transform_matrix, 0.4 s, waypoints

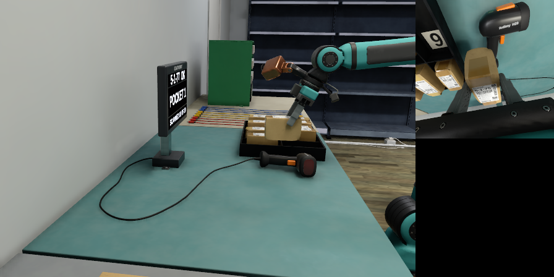R 464 183 978, 41 20 -89, -42 91 1, 51. Camera 143 1335 1219, 46 -85 -26, -88 -48 2
matrix: -0.811 -0.420 0.407 0.464 -0.370 0.908 0.199 0.183 -0.453 0.011 -0.892 0.978; gripper: 0.051

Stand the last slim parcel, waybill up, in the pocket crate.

matrix: -0.832 -0.360 0.422 0.426 -0.321 0.933 0.163 0.044 -0.453 0.000 -0.892 0.976; gripper: 0.048
